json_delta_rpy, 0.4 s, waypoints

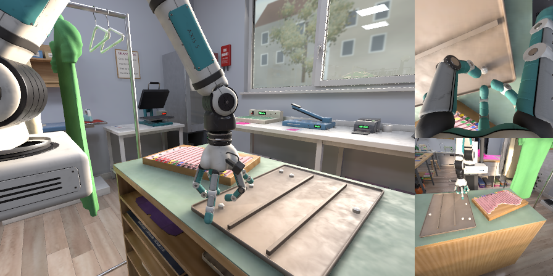R 448 -130 31, 0 0 -100, -28 96 0, 27, tips 0 -21 133, 111 -36 131, 13 18 132, -12 18 132, -113 -37 129. Base. Camera 108 -492 299, 62 75 -21, 77 -64 -2

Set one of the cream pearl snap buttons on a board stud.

{"arm": {"position": {"x": -2.1, "y": -4.7, "z": -26.8}, "rotation": {"roll": -0.1, "pitch": -0.1, "yaw": 0.0}, "thumb": {"thumb_x": 0.0, "thumb_y": 0.1, "thumb_z": 0.0}, "index": {"index_x": 2.8, "index_y": -0.7, "index_z": -2.9}, "middle": {"middle_x": 0.4, "middle_y": 0.0, "middle_z": -0.3}, "ring": {"ring_x": -0.1, "ring_y": 0.3, "ring_z": 0.2}, "little": {"little_x": 0.2, "little_y": 0.0, "little_z": 0.2}}, "base": {"forward": 0.0, "left": -0.2, "turn_left": 0.0}}
